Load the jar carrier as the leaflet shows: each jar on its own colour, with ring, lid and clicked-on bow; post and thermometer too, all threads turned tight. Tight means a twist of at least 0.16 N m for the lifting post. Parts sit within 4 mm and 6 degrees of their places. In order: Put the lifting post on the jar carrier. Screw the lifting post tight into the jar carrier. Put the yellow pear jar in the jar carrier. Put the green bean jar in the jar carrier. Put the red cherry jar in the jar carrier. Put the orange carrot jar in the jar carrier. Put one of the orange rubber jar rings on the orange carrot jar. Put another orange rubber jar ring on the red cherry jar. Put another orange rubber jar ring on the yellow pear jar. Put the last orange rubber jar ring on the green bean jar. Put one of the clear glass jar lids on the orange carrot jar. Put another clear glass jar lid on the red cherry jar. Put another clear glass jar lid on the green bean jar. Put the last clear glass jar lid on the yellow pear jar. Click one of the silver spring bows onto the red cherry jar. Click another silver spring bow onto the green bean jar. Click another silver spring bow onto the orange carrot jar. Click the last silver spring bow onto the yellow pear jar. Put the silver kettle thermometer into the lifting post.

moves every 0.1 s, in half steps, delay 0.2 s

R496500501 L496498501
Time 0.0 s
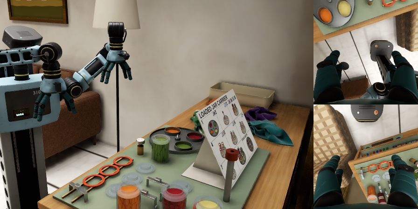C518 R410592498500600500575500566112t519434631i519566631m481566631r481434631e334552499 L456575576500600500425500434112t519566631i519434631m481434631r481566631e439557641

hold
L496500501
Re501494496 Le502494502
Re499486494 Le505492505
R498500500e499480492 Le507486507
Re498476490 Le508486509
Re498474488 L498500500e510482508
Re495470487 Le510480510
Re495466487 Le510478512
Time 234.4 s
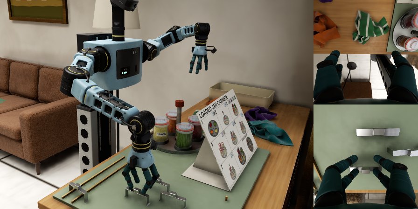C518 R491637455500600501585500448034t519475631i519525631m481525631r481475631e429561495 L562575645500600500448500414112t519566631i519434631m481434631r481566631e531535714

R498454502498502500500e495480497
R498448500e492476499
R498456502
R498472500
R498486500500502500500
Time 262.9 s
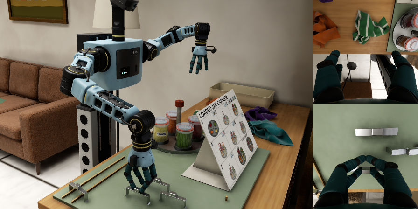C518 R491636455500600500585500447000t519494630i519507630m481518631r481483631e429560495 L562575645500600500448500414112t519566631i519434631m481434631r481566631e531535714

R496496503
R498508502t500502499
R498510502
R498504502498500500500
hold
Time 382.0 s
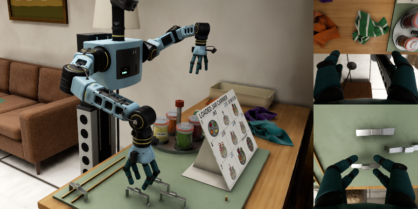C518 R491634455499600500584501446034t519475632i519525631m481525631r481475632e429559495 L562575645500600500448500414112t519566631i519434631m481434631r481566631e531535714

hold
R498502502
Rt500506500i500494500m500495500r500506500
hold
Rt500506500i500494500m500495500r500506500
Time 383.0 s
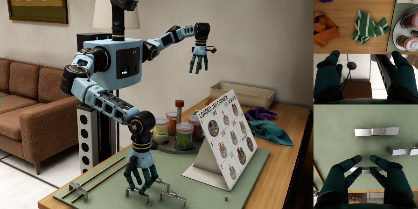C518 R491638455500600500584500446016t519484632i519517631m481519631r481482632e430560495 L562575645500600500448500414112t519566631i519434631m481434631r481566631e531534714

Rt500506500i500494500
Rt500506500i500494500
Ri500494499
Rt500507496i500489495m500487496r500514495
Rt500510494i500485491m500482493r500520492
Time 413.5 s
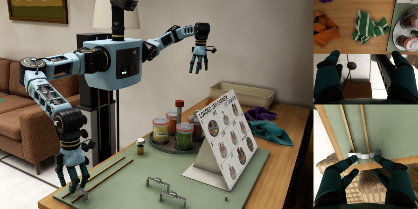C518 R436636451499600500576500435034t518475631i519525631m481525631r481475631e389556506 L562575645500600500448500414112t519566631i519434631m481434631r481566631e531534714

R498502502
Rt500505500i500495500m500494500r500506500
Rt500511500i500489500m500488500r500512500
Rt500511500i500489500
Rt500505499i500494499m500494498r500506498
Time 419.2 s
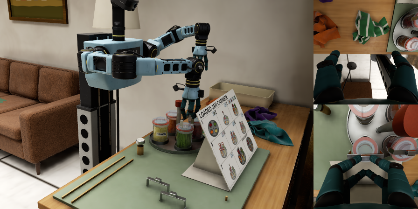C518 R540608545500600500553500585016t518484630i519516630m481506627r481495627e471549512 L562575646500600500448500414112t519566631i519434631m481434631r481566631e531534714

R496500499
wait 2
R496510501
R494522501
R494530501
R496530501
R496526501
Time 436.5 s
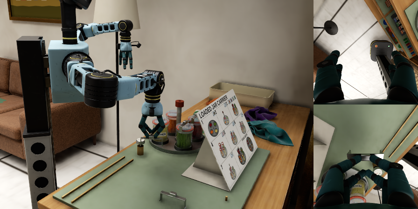C518 R499615516500600499400500497016t518484630i519516630m481506627r481494627e461555448 L457575665500600500531500405112t519566631i519434631m481434631r481566631e385534687

R514446640502448502500
R520448641502448502500
R526452640502448500500
R534456640502448500500
R540458639502448500500
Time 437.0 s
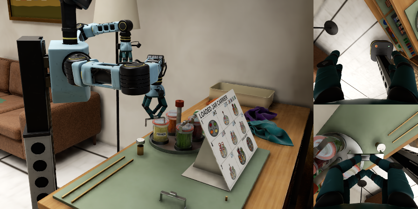C518 R501604544500600499407499463016t518484630i519516630m481506627r481494627e484550467 L457575665500600500531500405112t519566631i519434631m481434631r481566631e385534687

R548464638502448500500e547478636
R554472637504450499500
R561484633504450497500
R564498628504452497500
R561522611504456497500
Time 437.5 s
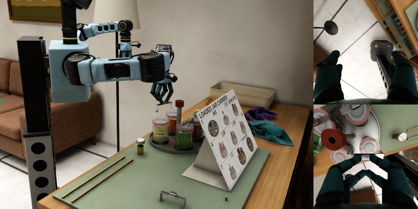C518 R510597572499600499426499433016t518484630i519516630m481506627r481494627e497546494 L457575665500600500531500405112t519566631i519434631m481434631r481566631e385534687

R553544590502464498500
R537556556502476498500
R520554529
R508538511
R502522502504498497500
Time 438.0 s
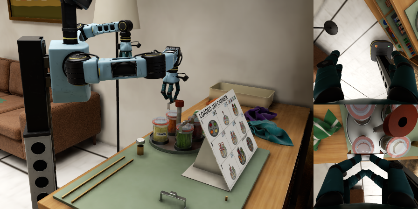C518 R521603592499600499446498416016t518484630i519516630m481506627r481494627e498549518 L457575665500600500531500405112t519566631i519434631m481434631r481566631e385534687

hold
hold
hold
R499498496
hold
hold
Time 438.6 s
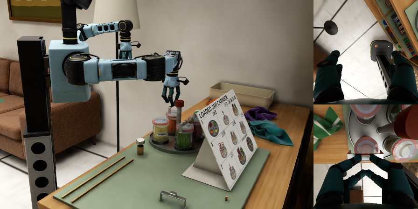C518 R521607593500600500447500415016t518484630i519516630m481506627r481494627e498551519 L457575665500600500531500405112t519566631i519434631m481434631r481566631e385534687

hold
Ri500476488
R499498494
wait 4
R498514498
R498526498498500498500e499508508
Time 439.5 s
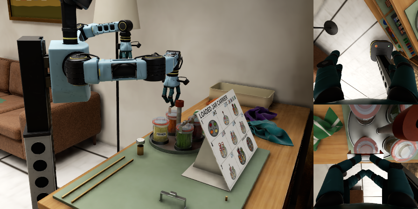C518 R522607592500600500447500415016t518484630i519516630m481506627r481494627e498551518 L457575665500600500531500405112t519566631i519434631m481434631r481566631e385534687

R499536496e499510506
R499534496e498506502
R499530496e500512502
R497524496e500512502
R498520498502500500500e500512502
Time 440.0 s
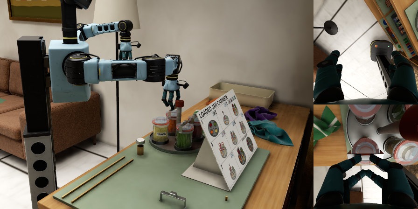C518 R522612592500600499447500415016t518484630i519516630m481506627r481494627e498553519 L457576665500600500531500405112t519566631i519434631m481434631r481566631e385534687

R500518498
R500520498
R500522498
R500522498
hold
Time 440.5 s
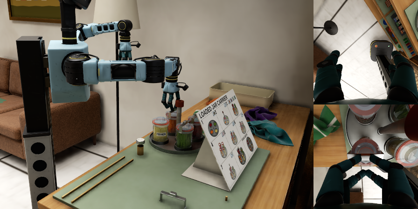C518 R522614592502600500447501415016t518484630i519516630m481506627r481494627e498554519 L457575665500600500531500405112t519566631i519434631m481434631r481566631e385534687

R499512496
R499506496
R499498496
R499494496
hold
R499494496
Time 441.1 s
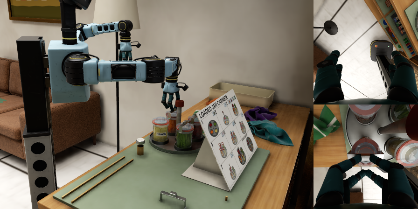C518 R522614592501600500447500415016t518484629i519516629m481506627r481494627e498554519 L457576665500600500531500405112t519566631i519434631m481434631r481566631e385534687

hold
hold
hold
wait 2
R497498496
hold
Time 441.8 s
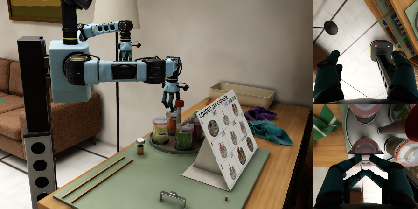C518 R522614592500600500447500415016t518484630i519516630m481506627r481494627e498554519 L457575665500600500531500405112t519566631i519434631m481434631r481566631e385534687

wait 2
Rt500509497i500485494m500492496r500508496
Rt500502499i500497499m500499499r500501499
Rt500498500i500502500m500502500r500498500
Rt500496500i500504500m500504500r500496500
Rt500494500i500507500m500511501r500489501
Rt500493501i500507501m500513503r500487503
Rt500496501i500505501m500513503r500487503
Rm500509503r500491503
hold
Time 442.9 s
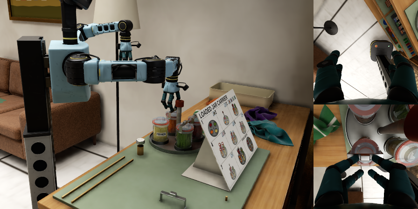C518 R522614592501600500447500415029t518477630i519522630m481515628r481485628e498554519 L457575665500600500531500405112t519566631i519434631m481434631r481566631e385534687

Rm500503501r500497501
Rm500502500
Rr500498500
Rm500501500
Rr500499500
Ri500501500
R499482496
R497458494
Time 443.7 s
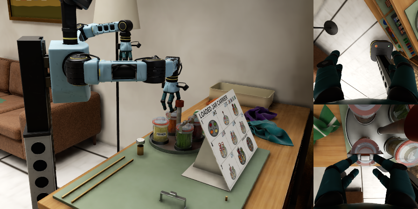C518 R522614592501600500447500415033t518475631i519524631m481525631r481475631e498554519 L457575665500600500531500405112t519566631i519434631m481434631r481566631e385534687

R495424483500504500500
R490400467500510500500
R484392438500518500500
R479400410500528500500e497452415
R476422382500534502500
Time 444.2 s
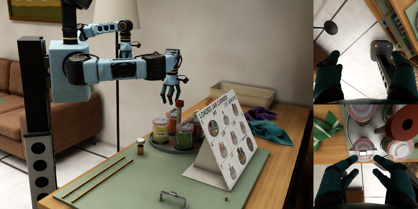C518 R521602589501600500445501417034t518475631i519525631m481525631r481475631e498550516 L457575665500600500531500405112t519566631i519434631m481434631r481566631e385534687

R473446365498540502500
R473472354498544502500
R474490350498546502500
R476506350498546502500
R478516349498546502500e444518372
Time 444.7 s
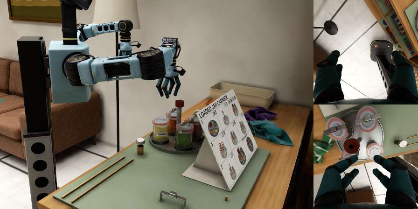C518 R516590566501600501426502433034t518475631i519525631m481525631r481475631e497544495 L457575665500600500531499405112t519566631i519434631m481434631r481566631e385535687

R483526351498544502500e432518376
R485532350498544502500e421522380
R489538352498544502500e415524394
R491542353498546502500e406526399
R494546355498544502500
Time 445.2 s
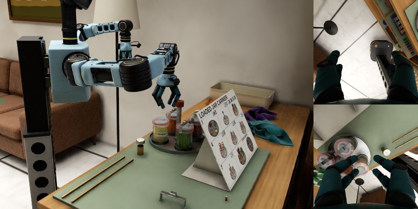C518 R513594536501600501409502458034t518475631i519525631m481525631r481475631e485547468 L457575665500600500531499405112t519566631i519434631m481434631r481566631e385534687

R496548354498544502500
R498550356498544502500
R502552357498544500500
R505556359498544500500
R508556358498542500500
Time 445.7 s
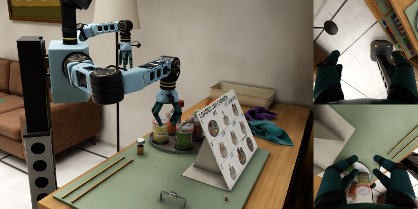C518 R513603508500600501401500488034t518475631i519525631m481525631r481475631e465552450 L457575665500600500531500405112t519566631i519434631m481434631r481566631e385534687

R510558358498542500500
R513558359498542500500
R515560361498542500500
R517560363498542500500e468504494
R518558367498540498500e481506497
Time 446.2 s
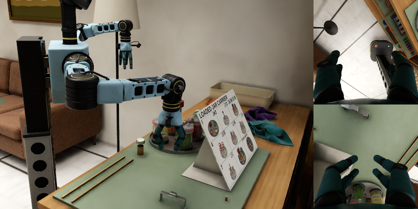C518 R515614480500600501401499517034t518475631i519525631m481525631r481475631e449555443 L457575665500600500531500405112t519566631i519434631m481434631r481566631e385534687

R520556374498538498500e492506499
R516548397498532498500e500504502
R512538423498524498500e507504503
R508524454
R504512477
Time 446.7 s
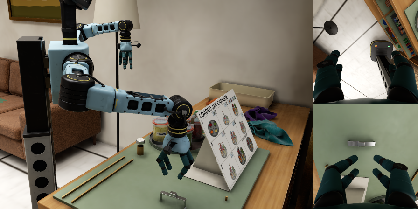C518 R519626456499600501409499542034t518475631i519525631m481525631r481475631e445556442 L457575665500600500531500405112t519566631i519434631m481434631r481566631e385534687

R501504492498502498500
hold
hold
hold
hold
hold
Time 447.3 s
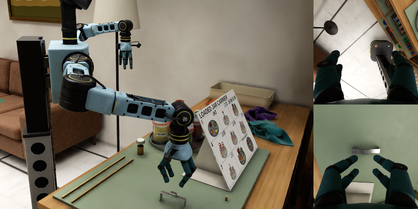C518 R520628451500600500411500545034t518475631i519525631m481525631r481475631e446556442 L457575665500600500531500405112t519566631i519434631m481434631r481566631e385534687

hold
R498498502
R497498505
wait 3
R498512500
R498526498500498500500
R498542498
